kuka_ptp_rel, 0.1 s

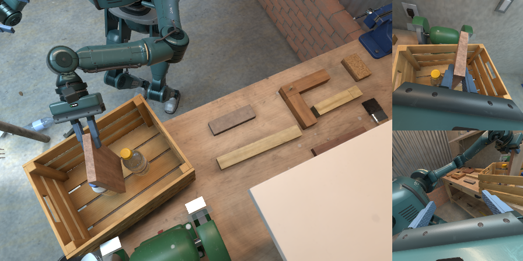R joints 50 34 -10 110 -55 85 -30, 375 -110 316, -18 97 -18, 98 19 0, 110. L joints 99 33 -72 75 -142 95 64, 670 305 313, 68 47 -57, 57 -82 1, 20. Torso joints 365. Camera 745 623 924, -31 -13 -94, -34 94 -1

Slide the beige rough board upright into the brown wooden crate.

L: PTP_REL {A1 -1.43, A2 0.49, A3 -0.38, A4 1.14, A5 -0.64, A6 -0.55, A7 1.29}
L: GRIP(0.0)
